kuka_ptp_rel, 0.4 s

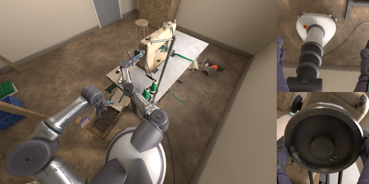R joints 74 6 -117 34 -145 50 -38, 457 -514 208, 8 -100 -1, -82 -7 56, 73, tips 0 -42 97, 8 43 97, -8 42 97. L joints 121 2 85 89 121 87 -5, 271 -51 218, 0 0 -100, 0 -100 0, 83, tips 0 50 96, 8 -49 97, -8 -49 97. Torso joints 245. Camera 25 -48 707, 34 -36 -87, -73 -68 0

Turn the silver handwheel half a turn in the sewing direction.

R: PTP_REL {A1 0.68, A2 0.74, A3 0.08, A4 -1.97, A5 -0.51, A6 1.01, A7 -44.04}
R: GRIP(58.4)
L: PTP_REL {A1 0.00, A2 -0.10, A3 0.02, A4 -0.41, A5 0.06, A6 0.20, A7 -0.25}
SET_torso({t1 -0.9})
